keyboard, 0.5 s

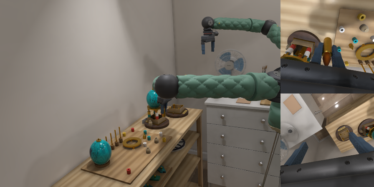R 484 316 1914, 0 100 0, -74 0 -67, 110. L 100 650 1628, -13 99 11, -63 0 -78, 23. Base. Camera 1644, -3 30 95, 100 9 0

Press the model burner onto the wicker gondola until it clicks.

L> d54 f1 w106 q1 x23
